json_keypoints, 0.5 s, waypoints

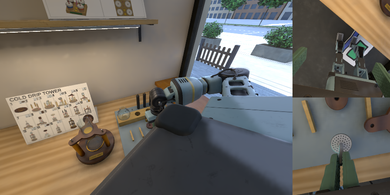R 292 -385 137, 0 0 -100, -45 -89 0, 7. L 328 159 469, 0 0 -100, 0 -100 0, 110. Base. Head -50 38. Camera 95 -66 635, 51 -60 -62, -77 -64 0
{"right": {"points": [292.3, -385.0, 257.0, 298.4, -373.1, 137.0, 286.4, -396.8, 137.0]}, "left": {"points": [328.3, 159.2, 588.8, 328.2, 94.2, 468.8, 328.2, 224.2, 468.7]}, "base": [0.0, 0.0, 0.000], "head": [-0.874, 0.663]}

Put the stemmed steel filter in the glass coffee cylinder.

{"right": {"points": [394.3, -280.6, 385.2, 396.9, -271.5, 265.2, 390.5, -290.6, 265.3]}, "left": {"points": [328.7, 159.3, 588.5, 328.5, 94.3, 468.5, 328.6, 224.3, 468.5]}, "head": [-0.874, 0.661]}
